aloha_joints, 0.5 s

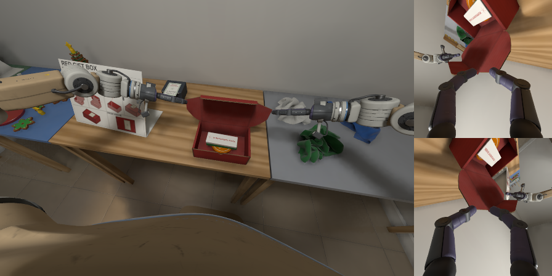R joints 85 56 -100 91 -17 32 15, 494 -177 1014, 27 87 -41, -70 47 54, 24, tips 0 -21 145, 0 20 146. L joints 82 58 -95 94 -19 29 14, 491 179 1014, 30 -86 -41, 69 49 -54, 23, tips 0 20 146, 0 -20 146. Torso joints 513. Base. Head 10 55. Camera 92 13 1371, 56 10 -82, 17 -99 0
[1.424, 1.014, -1.654, 1.637, -0.335, 0.511, 0.241, 0.19, 0.000, 0.020, 0.146, 0.000, -0.020, 0.146, 1.484, 0.982, -1.743, 1.595, -0.295, 0.559, 0.255, 0.19, 0.000, -0.021, 0.145, 0.000, 0.020, 0.146, 0.513, 0.000, 0.000, 0.000, 0.173, 0.959]

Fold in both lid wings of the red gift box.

[1.592, 0.922, -1.832, 1.497, -0.442, 0.517, -0.378, 0.19, 0.000, 0.021, 0.146, 0.000, -0.020, 0.146, 1.645, 0.874, -1.934, 1.447, -0.375, 0.573, -0.348, 0.20, 0.000, -0.021, 0.145, 0.000, 0.020, 0.146, 0.513, 0.000, 0.000, 0.000, 0.172, 0.958]
